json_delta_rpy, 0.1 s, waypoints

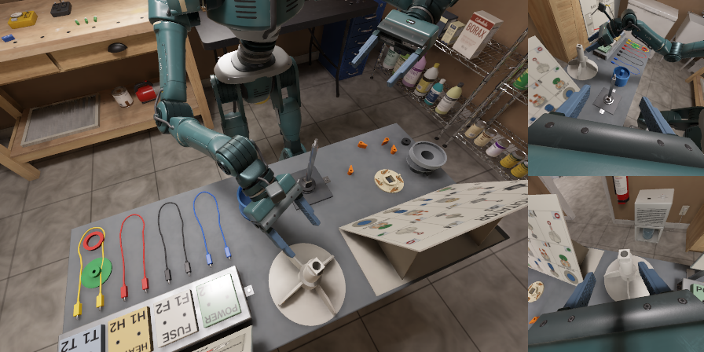R 659 -137 204, 69 38 -62, 47 -88 -2, 76. L 413 145 354, 25 -80 -55, -95 -30 0, 88. Base. Camera 792 -253 676, -53 17 -83, 35 94 -3

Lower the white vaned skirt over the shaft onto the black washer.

{"right": {"position": {"x": 19.5, "y": -5.6, "z": -20.7}, "rotation": {"roll": -0.4, "pitch": 0.1, "yaw": -2.4}}, "left": {"position": {"x": 0.1, "y": 2.2, "z": 4.5}, "rotation": {"roll": -0.3, "pitch": 0.0, "yaw": -0.1}}, "base": {"forward": 0.1, "left": 0.0, "turn_left": 0.0}}
